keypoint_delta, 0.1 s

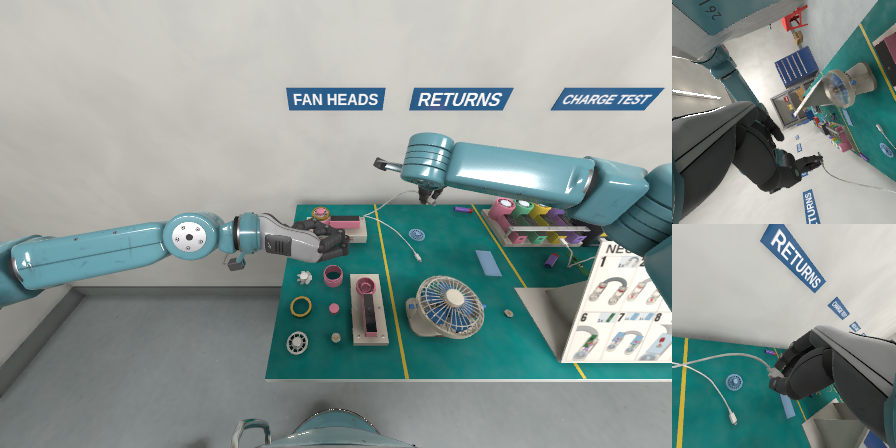R 226 346 432, 13 97 19, 69 -23 69, 11, tips 15 33 124, 21 60 125, 4 59 126. L 0 307 286, 65 30 70, -76 12 64, 13, tips 17 -27 107, 17 -67 108, 7 -43 74. Base. Head 0 46. Camera 604, 0 72 70, 100 0 0

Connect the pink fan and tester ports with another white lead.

R504460498514494523494496511t502521492i499488496m500491496 L515528491509464504501468509t500500500i499500500m500500500
